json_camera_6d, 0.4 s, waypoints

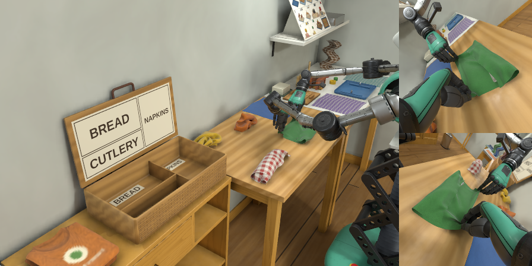R 529 -91 2055, -1 88 47, -52 39 -76, 0, tips 15 49 123, 20 61 126, 4 59 125, -13 52 122, -28 55 110. L 410 -22 1905, 1 88 48, -60 39 -70, 0, tips 15 -39 125, 20 -51 126, 4 -47 126, -13 -47 122, -27 -49 109. Base. Camera 1712, 0 -89 -46
{"right": {"position": [0.529, -0.091, 2.055], "rotation": [0.852, 0.252, -0.459, -0.523, 0.392, -0.757], "gripper": 0.000, "thumb": [0.015, 0.049, 0.123], "index": [0.020, 0.061, 0.126], "middle": [0.004, 0.059, 0.125], "ring": [-0.013, 0.052, 0.122], "little": [-0.028, 0.055, 0.110]}, "left": {"position": [0.410, -0.022, 1.905], "rotation": [0.803, 0.277, -0.528, -0.596, 0.389, -0.703], "gripper": 0.000, "thumb": [0.015, -0.039, 0.125], "index": [0.020, -0.051, 0.126], "middle": [0.004, -0.047, 0.126], "ring": [-0.013, -0.047, 0.122], "little": [-0.027, -0.049, 0.109]}, "base": [0.000, 0.000, 0.000]}

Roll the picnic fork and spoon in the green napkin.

{"right": {"position": [0.535, -0.099, 2.053], "rotation": [0.836, 0.263, -0.482, -0.549, 0.386, -0.741], "gripper": 0.000, "thumb": [0.017, 0.066, 0.116], "index": [0.020, 0.047, 0.121], "middle": [0.004, 0.053, 0.123], "ring": [-0.013, 0.052, 0.122], "little": [-0.028, 0.055, 0.110]}, "left": {"position": [0.410, -0.021, 1.905], "rotation": [0.804, 0.276, -0.527, -0.595, 0.387, -0.704], "gripper": 0.001, "thumb": [0.018, -0.064, 0.115], "index": [0.019, -0.036, 0.120], "middle": [0.005, -0.041, 0.122], "ring": [-0.013, -0.048, 0.122], "little": [-0.028, -0.050, 0.109]}, "base": [0.000, 0.000, 0.000]}
